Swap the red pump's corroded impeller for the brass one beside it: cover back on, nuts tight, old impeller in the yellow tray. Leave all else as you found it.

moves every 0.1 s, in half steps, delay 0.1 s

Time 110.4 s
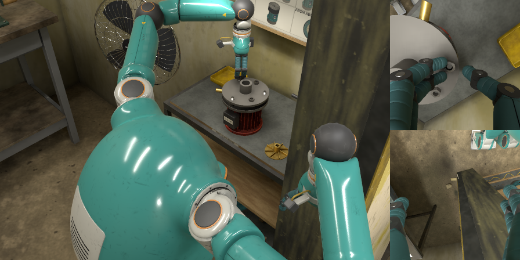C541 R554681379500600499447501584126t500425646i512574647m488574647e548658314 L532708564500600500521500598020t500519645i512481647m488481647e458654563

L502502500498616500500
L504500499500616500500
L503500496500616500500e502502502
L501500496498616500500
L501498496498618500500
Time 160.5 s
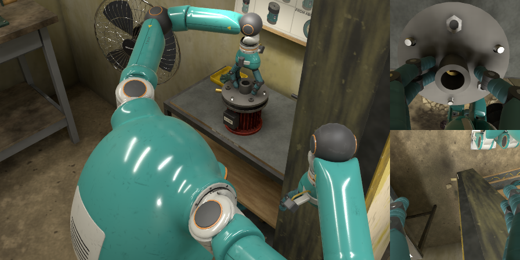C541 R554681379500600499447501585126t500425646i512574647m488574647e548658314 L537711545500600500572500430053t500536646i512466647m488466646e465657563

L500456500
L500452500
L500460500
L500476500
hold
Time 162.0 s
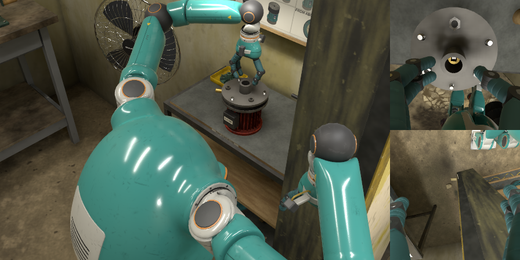C541 R554681379500600499447501584126t500425646i512574647m488574647e548658314 L537701545500600500572500430054t500536646i512465647m488465646e465654562

Lt500523503i500475503m500477503
Lt500531500i500469500m500467500
Lt500527497i500473497m500474498
Lt500518497m500483497
Lt500509498
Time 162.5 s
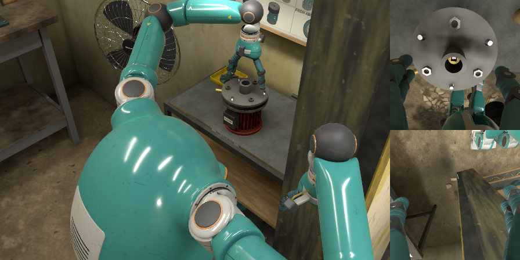C541 R554681379500600499447501584126t500425646i512574647m488574647e548658314 L537701545500600500572500430126t500573647i512429648m488429648e465654562

Lt500503499
hold
L503500494500488500500t500491500i500508500m500508500
L505500485500466500500t500488500i500511500m500511500
L507500473500444500500t500489499i500511499m500510499
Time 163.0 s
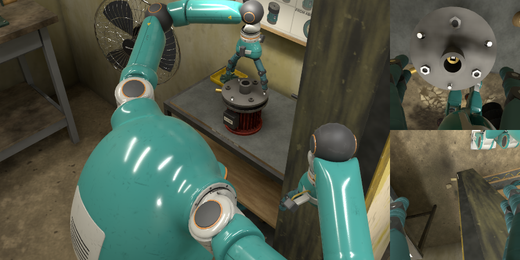C541 R554681379500600499447501585126t500425646i512574647m488574647e548658314 L537701544500600500579500439116t500567646i512434647m488434648e466654562

L510502465502424500500t500492499i500510499m500510499e516484493
L511502461502414500500t500494499i500511499m500510499
L511500459500412500500t500494500i500512500m500512500
L508502465500422500500t500494500i500513500m500512500
L506500475500442500500t500493500i500513495m500513496
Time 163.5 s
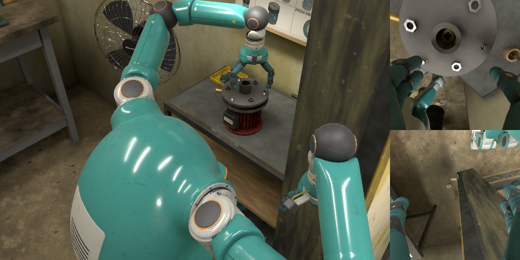C541 R554681379500600499447501584126t500425646i512574647m488574647e548658314 L540702534500600500600500510088t500556646i512451646m488451647e471651560

L505500485500464498500t500492500i500512490m500512491
L501500492500484498500t500491500i500513485m500514485
L500500498500496500500t500491497i500511489m500511488
Lt500491493i500510494m500510493
Lt500491490i500509498m500510498
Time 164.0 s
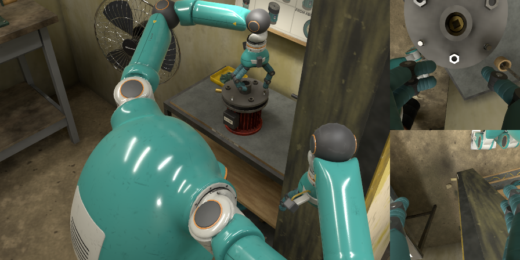C541 R554681379500600499447501584126t500425646i512574647m488574647e548658314 L540701532500600500597500526055t500543643i512471631m488471631e472650559

Lt500487487i500506500m500506500
Lt500489491i500504500m500505500
Lt500492495i500502500
Lt500494498
Lt500495500
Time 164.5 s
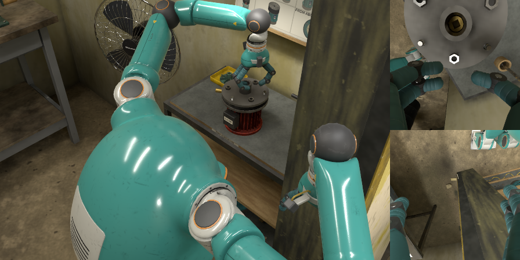C541 R554681379500600499447501584126t500425646i512574647m488574647e548658314 L540701532500600500597500526032t500528630i512478631m488478631e472650559

Lt500495500
hold
hold
hold
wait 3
L500522500500498500500
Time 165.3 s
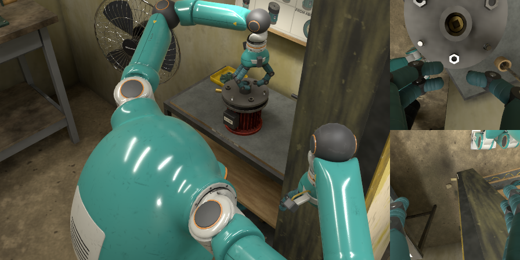C541 R554681379500600499447501585126t500425646i512574647m488574647e548658314 L540701532500600500597500526027t500523630i512478631m488478631e472650559

L498542500500496500500
L498548500500494500500
L500544500
L500534498500498500500
L500524500e500500500
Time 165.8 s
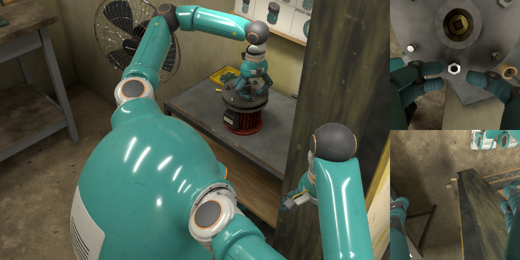C541 R554681379500600499447501585126t500425646i512574647m488574647e548658314 L540713532500600500596500529027t500523630i512478631m488478631e472655561

L500520500
L500518500
hold
hold
L500502500t500497500i500504500m500504500
Li500505500m500505500
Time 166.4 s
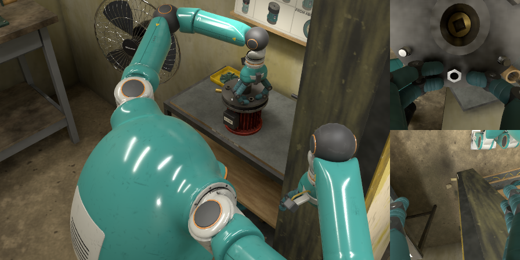C541 R554681379500600499447501584126t500425646i512574647m488574647e548658314 L540716532500600500596500529027t500523630i512478631m488479631e472655561

Lt500497500i500505500m500505500
Lt500497500i500505500m500505500
Lt500497500i500505500m500505500
Lt500497500i500505500m500505500
Lt500497500i500505500m500505500
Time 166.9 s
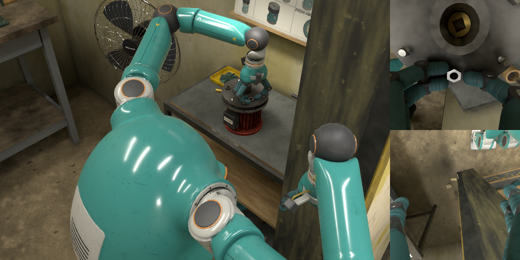C541 R554681379500600499447501585126t500425646i512574647m488574647e548658314 L540716532500600500596500529014t500518629i512486631m488486630e472655561

Lt500496500i500505500m500505500
L500502500t500501500i500505500m500505500
Li500499500m500505500
Lm500505500
Lt500497499i500501499m500500499
